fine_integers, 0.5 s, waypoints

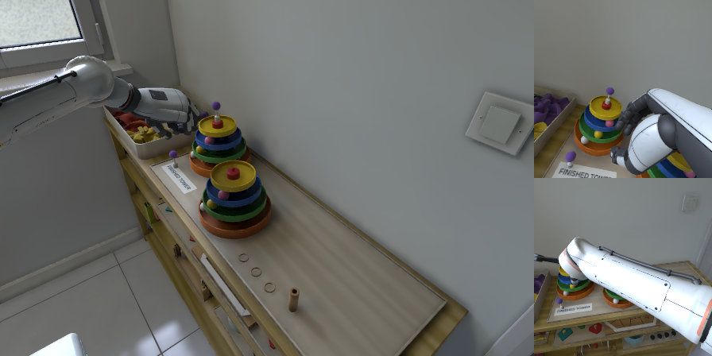R 608 383 214, 23 31 -92, 96 -20 18, 33, tips 21 39 176, 33 93 177, 9 94 178, -14 57 93, -30 55 84. Base. Camera 315 -412 663, 50 62 -61, 79 -61 2
60839,38344,21384,-22917,-19282,-5899,3304,2142,3904,17626,3346,9297,17739,853,9380,17756,-1386,5724,9331,-2999,5546,8388,0,0,0

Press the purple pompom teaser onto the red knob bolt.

62050,47315,20179,-20443,-23139,-2672,3503,2142,3804,17626,3347,9397,17739,853,9480,17756,-1386,5724,9431,-2951,5548,8430,13,1,1
